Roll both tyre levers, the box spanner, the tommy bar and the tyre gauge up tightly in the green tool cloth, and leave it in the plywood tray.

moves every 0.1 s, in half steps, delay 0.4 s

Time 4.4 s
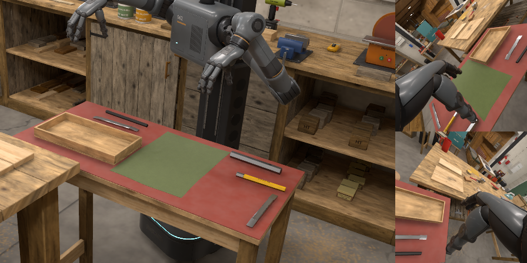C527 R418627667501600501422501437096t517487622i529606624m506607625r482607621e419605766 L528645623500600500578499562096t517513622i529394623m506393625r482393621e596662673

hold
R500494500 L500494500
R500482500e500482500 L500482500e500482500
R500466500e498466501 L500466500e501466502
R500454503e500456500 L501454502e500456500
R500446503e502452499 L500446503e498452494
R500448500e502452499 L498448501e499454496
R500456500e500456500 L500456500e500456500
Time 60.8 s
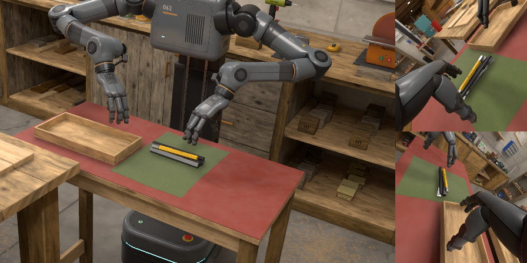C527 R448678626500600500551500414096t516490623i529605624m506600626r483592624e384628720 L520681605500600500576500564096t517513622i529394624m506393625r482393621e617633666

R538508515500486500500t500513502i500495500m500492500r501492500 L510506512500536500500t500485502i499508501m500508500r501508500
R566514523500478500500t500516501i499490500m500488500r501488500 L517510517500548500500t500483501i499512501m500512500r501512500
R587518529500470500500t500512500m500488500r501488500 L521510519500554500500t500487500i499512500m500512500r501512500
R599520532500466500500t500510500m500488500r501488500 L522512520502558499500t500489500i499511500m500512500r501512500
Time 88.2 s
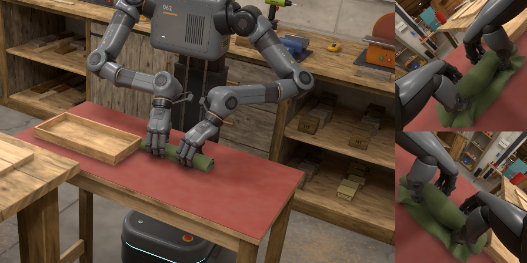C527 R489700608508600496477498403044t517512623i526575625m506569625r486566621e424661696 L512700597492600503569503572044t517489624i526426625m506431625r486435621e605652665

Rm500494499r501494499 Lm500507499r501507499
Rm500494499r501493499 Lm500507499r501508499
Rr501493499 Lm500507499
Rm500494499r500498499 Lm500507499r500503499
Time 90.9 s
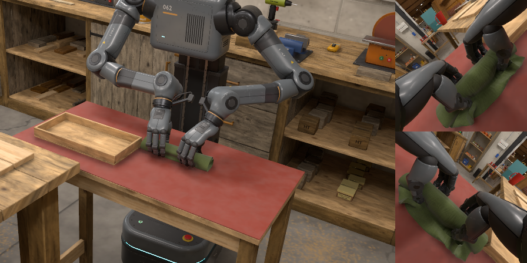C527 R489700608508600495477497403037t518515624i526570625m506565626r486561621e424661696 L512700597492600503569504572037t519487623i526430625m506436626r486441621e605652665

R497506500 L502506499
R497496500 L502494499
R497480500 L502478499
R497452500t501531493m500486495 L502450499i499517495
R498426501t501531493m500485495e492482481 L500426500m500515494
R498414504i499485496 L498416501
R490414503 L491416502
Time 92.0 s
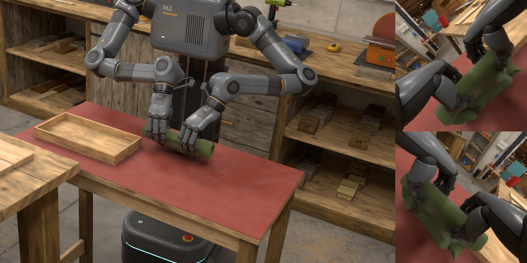C527 R489687608508600496477498403036t519516624i526571625m506565627r486562621e423659693 L511687596492600504569503572035t520485623i526430625m506436626r486441621e607647662

R399496506500498500500 L401494507i499518495
R401498507 L403496505500500500500
R401498507 L404496507500498500500t500471493
R401496507 L404496507
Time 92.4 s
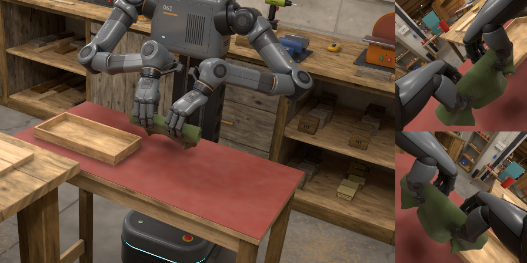C527 R475675609508600496477498403035t519516624i526571625m506565627r486562621e417656694 L498675597492600504569503572034t520484623i526430625m506437626r486441621e600648653

R401496507 L404496507
R401496507e457476549 L401498507
R399496506 L401498507
R401496507500498500500 L403498508
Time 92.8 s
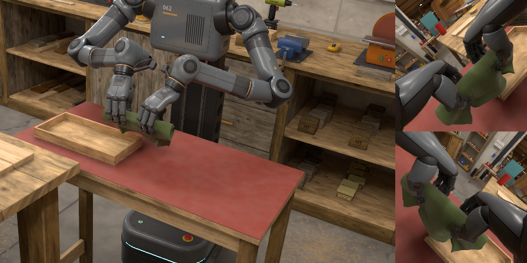C527 R453675610508600496478498403035t519516624i526571625m506565627r486562621e405654705 L476675599493600504569502573034t519484623i526430625m506437626r486441621e582653643

R401494507 L403496508
R403496505t500530493 L404498507m500515494
R416512505 L417514507
R431528505 L433530507501500502500
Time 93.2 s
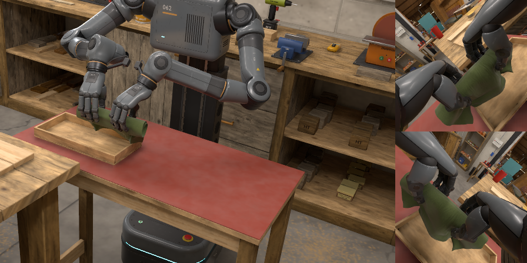C527 R432675611508600496478498403034t519517624i526571625m506565627r486562621e396649716 L455675600493600504569502573034t520484623i526430625m506437626r486441621e562654637

R454534504 L454536504
R471530503 L473532502m500515494
R487518500 L488520502
R497502500
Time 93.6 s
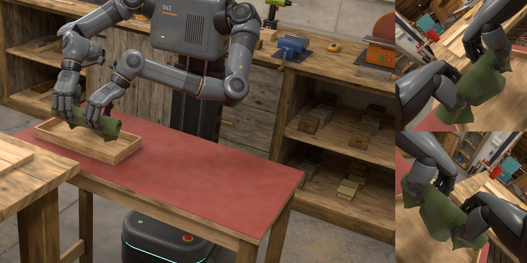C527 R412677612508600496478498402034t519517624i526571625m506565627r486562621e391645724 L435678601493600504568502573033t520483623i526430625m506437627r486441621e544652635

R501494502
hold
R500496503 L501496502
hold
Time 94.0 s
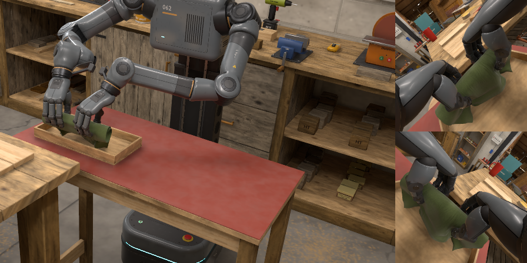C527 R406683613508600496478498402033t519518624i526571625m506564627r486562621e391645727 L429684602493600504568502573033t520483623i526430625m506437627r486441621e537652637

hold
hold
hold
R507502515 L507504515
R514510530498500501500 L513510528498502501500
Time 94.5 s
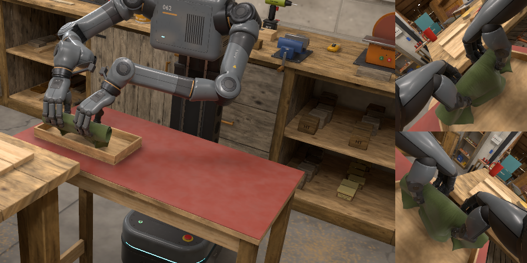C527 R406683613508600496478498402033t519518624i526571625m506564627r486562621e391645727 L429684602492600504568502573033t520483623i526430625m506437627r486441621e537653637

R518514537 L518514537
R519514539497500500500 L519516539
R518520537 L519520536500500500500e523514509
R517524533 L518524531
R516526531 L517526530t500471493
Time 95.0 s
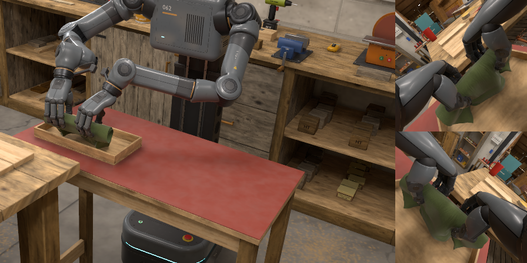C527 R407685616508600496478498403033t519518624i526571625m506564627r486562621e391646730 L430685604492600503568503573033t520483623i526430625m506437627r486441621e539654638

R516524531e502502527 L517526530
R515524527e504502523 L516526526
R511524519e507506518 L514524520
R506514510e503504510 L509514511
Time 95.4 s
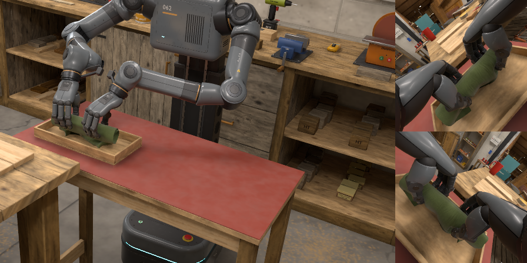C527 R411689623508600494478496403033t519518624i526571625m506564627r486562621e393648738 L434690612492600503568504573033t520483623i526430625m506437627r486441621e544658641

R501504504e501500504 L503504503
Re498498501
hold
hold
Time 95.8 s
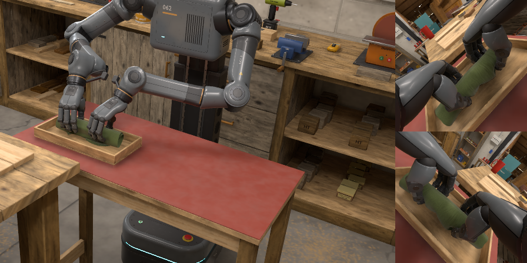C527 R414695629507600495478496403033t519518624i526571625m506564627r486562621e394650743 L437696618492600503568504573033t520483623i526430625m506437627r486441621e548661644

R501498502m500487495 L503500500t499472494
Rt500522495i499490497m500493496r500501500 Lt499478496i499512497m500508496r500497500
Rt499507499i500501500m500505498r499510500 Lt498492499i500499499m500494498r499490501
Rt498495500i501509500m500515498r499516500 Lt497503501i501490500m500485499r498478501
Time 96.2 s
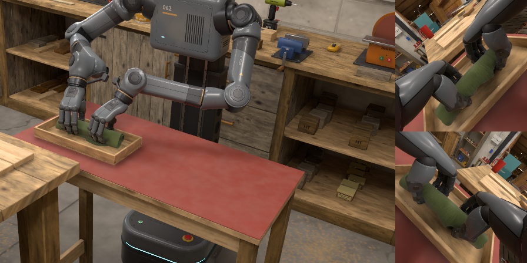C527 R415696629508600495478496403033t519518624i526571625m506564627r486562621e394650743 L437697618492600503568504573033t520483623i526430625m506437627r486441621e548662644

Rt498492500i501510500r499513500 Lt497506500i501489499m500487498r498481500
Rt498491501i501509500m500514499r499511500 Lt497508500i501490500m500486499
Rt499495500i501506500m500507500 Lt498506499r500495499
Rt500498500i500501500m500503500 Lt499502500i500499500m500496500r500498500
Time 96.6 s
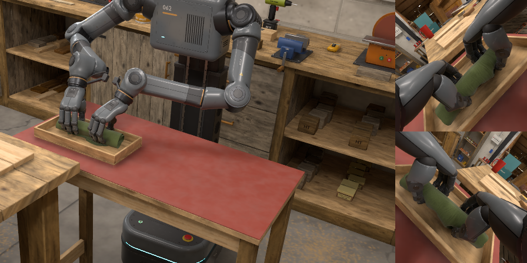C527 R415696629508600495477496403034t519519623i526573625m506566626r486565621e394650743 L438697618492600503568504573034t520483623i526429625m506435626r486438621e548662644

R500498500t500501500i500498500r500502500 L498496501t500499500
R500482500 L500482500i500502500
R500462500t500502500 L500462500t501498500i500502500
R498446501t500504500m500499500r500496500 L503444500t501498500
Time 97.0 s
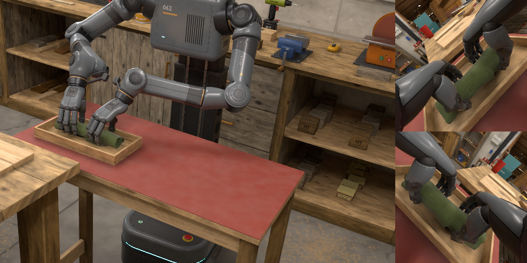C527 R415696629507600494478496403056t517510624i527584625m506582625r484580621e394650743 L438697618492600503569504573055t516489623i527416625m506419624r484419621e548662644

R494436505t500501500m500500499r500500499 L507434499
R481428511r500501500 L521428491
R466424518 L537424482
R451426525m500500501 L550424476e532478476
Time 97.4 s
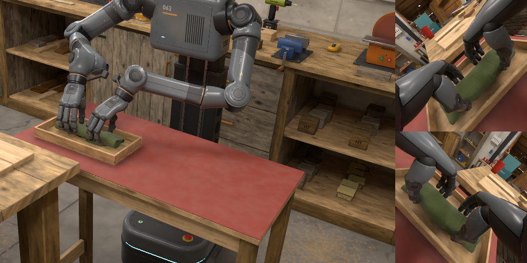C527 R414692629508600494478496403055t517510624i527582625m506582625r484582621e393648743 L438693618492600503569503573055t516489623i527417625m506418625r484418621e548661643

R443430532m500500501 L558428473
R451442525 L550442476
R466460518 L536462483499500498500
R481480508 L518480490
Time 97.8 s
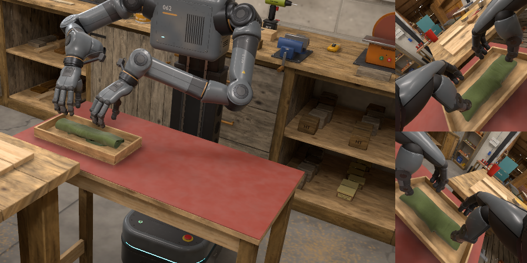C527 R410677631508600494478496403054t517512624i527582625m506582624r484582621e389641745 L442678616492600503569504573054t517488623i527418625m506418625r484418621e550658640

L505494496
L500500497500500500500
R500500500
hold
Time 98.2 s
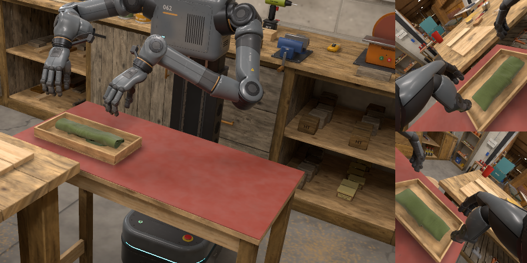C527 R400664637508600494478496403054t517512624i527582625m506582625r484582621e386631752 L453665611492600503569504573054t517488623i527418625m506418625r484418621e556655636

hold
hold
hold
hold
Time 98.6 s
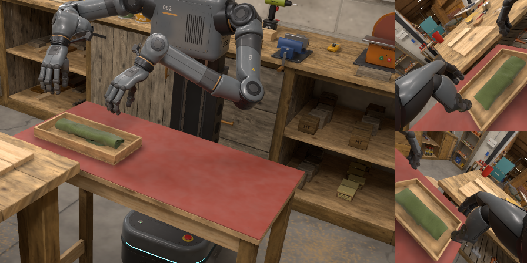C527 R399664637508600494478496403054t517512624i527582625m506582625r484582621e385630752 L453664610492600503569504573054t517488623i527418625m506418625r484418621e557654636

hold
hold
hold
hold
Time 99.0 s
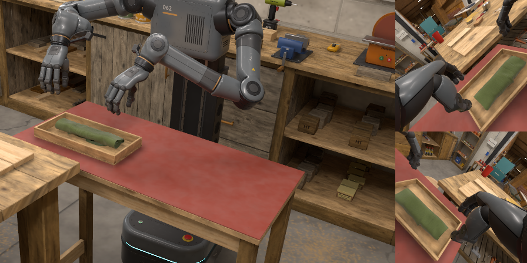C527 R399664637508600494478496403054t517512624i527582625m506582625r484582621e385630752 L453664610492600502569504573054t517488623i527418625m506418625r484418621e557654636

hold
hold
hold
hold
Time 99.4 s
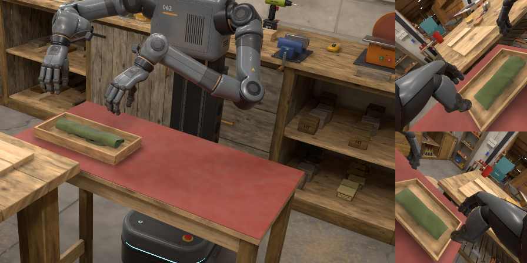C527 R399664637508600494478496403054t517512624i527582625m506582625r484582621e385630752 L453664610492600502569504573054t517488623i527418625m506418625r484418621e557654636

done
